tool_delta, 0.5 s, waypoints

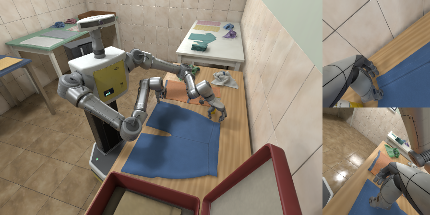R -13 772 1017, 0 100 0, 31 0 95, 45, tips 14 21 134, 24 82 135, 6 83 135, -11 85 131. L 347 770 809, -1 100 1, -95 -1 31, 45, tips 14 -21 134, 24 -82 135, 6 -83 135, -11 -85 131. Base. Camera 834, 0 64 77, 100 0 0

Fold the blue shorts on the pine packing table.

R501506510500500500506t499496500i500502500m500500500r500500500 L500497512501500499505t499504500i500498500m500499500r500500500 B500500500
